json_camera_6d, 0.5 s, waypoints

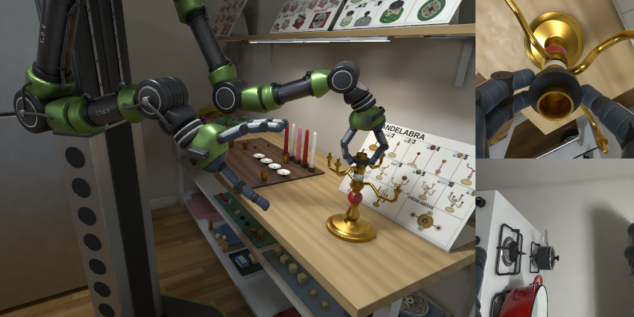R 52 13 508, 90 28 -34, 13 -91 -40, 126, tips 0 -75 146, 12 74 147, -12 74 147. L 349 1 849, 0 94 35, 96 9 -26, 40, tips 0 30 145, 12 -26 146, -12 -27 146. Base. Camera 535, 0 -93 -36
{"right": {"position": [0.052, 0.013, 0.508], "rotation": [0.423, -0.320, 0.848, 0.127, -0.906, -0.405], "gripper": 0.126, "thumb": [0.000, -0.075, 0.146], "index": [0.012, 0.074, 0.147], "middle": [-0.012, 0.074, 0.147]}, "left": {"position": [0.349, 0.001, 0.849], "rotation": [0.273, -0.336, 0.901, 0.962, 0.092, -0.257], "gripper": 0.040, "thumb": [0.000, 0.030, 0.145], "index": [0.012, -0.026, 0.146], "middle": [-0.012, -0.027, 0.146]}, "base": [0.000, 0.000, 0.000]}

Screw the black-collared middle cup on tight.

{"right": {"position": [0.052, 0.013, 0.508], "rotation": [0.423, -0.320, 0.848, 0.126, -0.906, -0.405], "gripper": 0.126, "thumb": [0.000, -0.075, 0.146], "index": [0.012, 0.074, 0.147], "middle": [-0.012, 0.074, 0.147]}, "left": {"position": [0.348, 0.001, 0.848], "rotation": [0.278, -0.330, 0.902, 0.960, 0.095, -0.262], "gripper": 0.049, "thumb": [0.000, 0.036, 0.146], "index": [0.012, -0.031, 0.146], "middle": [-0.012, -0.032, 0.146]}, "base": [0.000, 0.000, 0.000]}
